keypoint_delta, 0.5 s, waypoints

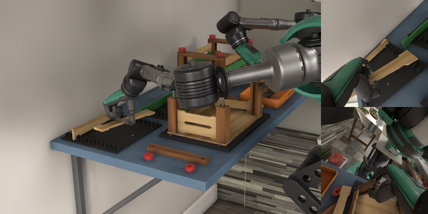R 299 546 1660, 1 100 -1, 75 -1 -66, 24, tips 15 26 124, 23 66 126, 6 66 125, -10 42 56, -22 41 51. L -136 623 1534, -1 100 0, 76 0 -65, 13, tips 18 -27 106, 18 -65 108, 6 -45 63, -10 -43 56, -22 -42 51. Base. Camera 667, -1 35 94, 100 3 0

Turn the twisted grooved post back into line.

R499499500510501487493501514t501508499i499496499m500496499r500500500l500500500 L500500500490499508509499492t499498499i501506498m500500500r500500500l501500501 B500500500
